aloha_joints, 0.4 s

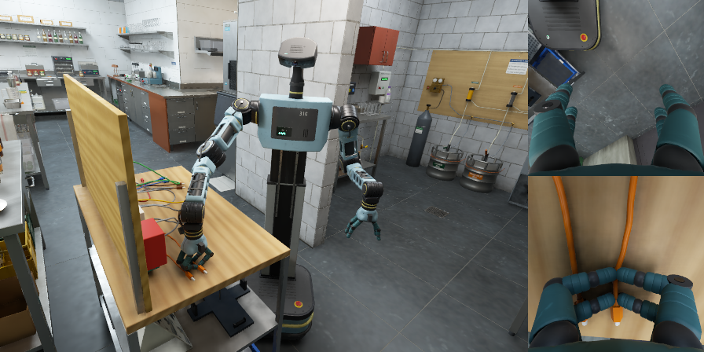R joints 54 24 -54 36 56 -74 -133, 578 -324 843, -1 -1 -100, -76 65 0, 0, tips 19 -6 109, 19 7 109, -19 9 109, -19 -9 108. L joints -29 14 14 121 19 -95 -94, 271 340 834, 0 0 -100, 0 100 0, 112, tips 19 66 131, 19 -66 131, -19 -66 131, -19 66 131. Torso joints 812. Base. Camera 1366 -71 1540, -92 -3 -39, -6 100 5
[-0.504, 0.248, 0.236, 2.119, 0.326, -1.657, -1.637, 1.00, 0.019, 0.066, 0.131, 0.019, -0.066, 0.131, -0.019, -0.066, 0.131, -0.019, 0.066, 0.131, 0.944, 0.424, -0.948, 0.622, 0.972, -1.299, -2.329, 0.00, 0.019, -0.006, 0.109, 0.019, 0.007, 0.109, -0.019, 0.009, 0.109, -0.019, -0.009, 0.108, 0.812, 0.000, 0.000, 0.000]

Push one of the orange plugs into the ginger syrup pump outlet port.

[-0.508, 0.247, 0.238, 2.123, 0.327, -1.656, -1.638, 1.00, 0.019, 0.066, 0.131, 0.019, -0.066, 0.131, -0.019, -0.066, 0.131, -0.019, 0.066, 0.131, 0.844, 0.650, -0.916, 1.157, 0.992, -1.490, -2.103, 0.00, 0.019, 0.008, 0.095, 0.019, -0.013, 0.087, -0.019, -0.013, 0.087, -0.019, 0.012, 0.088, 0.812, 0.000, 0.000, 0.000]
